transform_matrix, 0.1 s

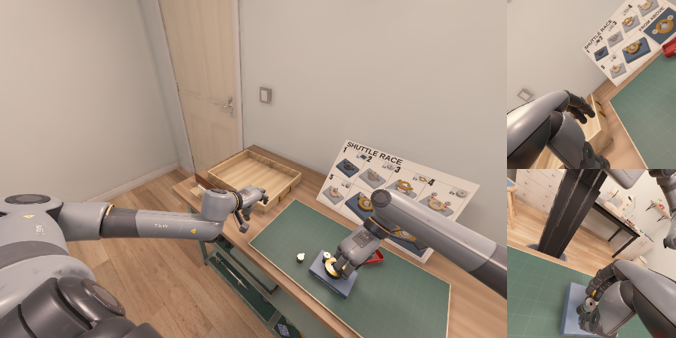R 521 -54 875, 0 0 -100, -82 57 0, 30, tips 17 23 123, 26 70 124, 6 70 124, -13 40 67. L 550 280 925, 34 5 -94, -92 21 -32, 69, tips 16 -4 124, 27 -89 125, 6 -89 125, -13 -40 67. Camera 127 44 1440, 71 41 -57, 50 -87 0
right matrix: -0.574 -0.819 -0.002 0.521 -0.819 0.574 0.002 -0.054 -0.001 0.003 -1.000 0.875; gripper: 0.030; thumb: 0.017 0.023 0.123; index: 0.026 0.070 0.124; middle: 0.006 0.070 0.124; ring: -0.013 0.040 0.067
left matrix: -0.180 -0.923 0.341 0.550 -0.977 0.207 0.045 0.280 -0.112 -0.325 -0.939 0.925; gripper: 0.069; thumb: 0.016 -0.004 0.124; index: 0.027 -0.089 0.125; middle: 0.006 -0.089 0.125; ring: -0.013 -0.040 0.067

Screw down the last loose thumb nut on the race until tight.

right matrix: -0.306 -0.952 -0.002 0.522 -0.952 0.306 -0.008 -0.054 0.008 -0.001 -1.000 0.875; ring: -0.013 0.040 0.066
left matrix: -0.180 -0.923 0.341 0.550 -0.977 0.208 0.044 0.280 -0.112 -0.325 -0.939 0.925; index: 0.028 -0.090 0.125; ring: -0.013 -0.041 0.066
